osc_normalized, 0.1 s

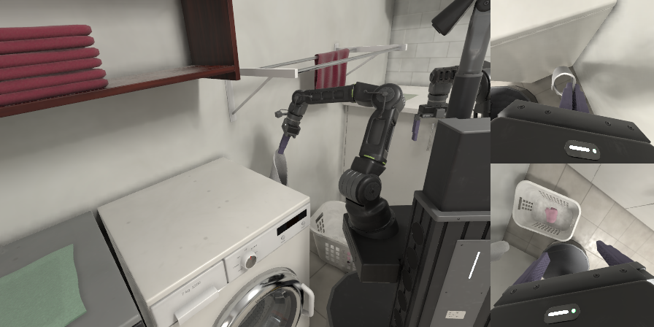R 434 -198 898, 0 0 -100, 0 -100 0, 110. L 399 462 884, 2 38 -92, 99 14 8, 4. Camera -745 458 1377, 89 14 -43, 11 -99 -10

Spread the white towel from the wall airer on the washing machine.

[0.000, 0.000, 0.000, 0.000, 0.000, 0.000, -1.00, -0.011, -0.014, 0.000, 0.000, -0.057, 0.095, 0.88]
